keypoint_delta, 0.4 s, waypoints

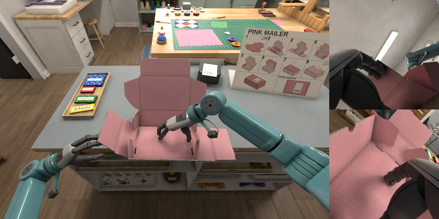R 40 515 309, -4 100 -4, -99 -3 11, 96, tips 15 -10 123, 21 104 125, 4 104 125. L -227 481 244, 87 32 36, -29 95 -12, 77, tips 15 -1 124, 21 -92 125, 4 -93 125. Base. Head 0 48. Camera 1331, 0 74 67, 100 0 0

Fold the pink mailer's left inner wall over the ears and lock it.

R500511501494496496517502494t501504501i500499501m500496501 L557461522497515470513510465t501500500i500498500m500500500 B500500500
